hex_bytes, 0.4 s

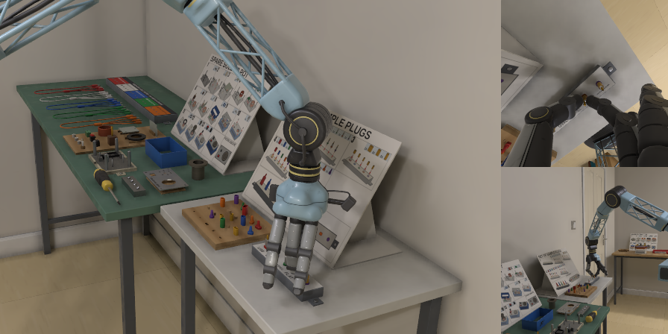R 114 626 1125, -2 100 -6, -32 -7 -95, 4, tips 0 -15 176, 30 106 172, 0 13 178, -30 95 176. Camera 676, 1 36 93, 100 -3 0

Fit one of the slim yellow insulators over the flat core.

800800800800800800F458007A781C8007D781F80088382C800800800
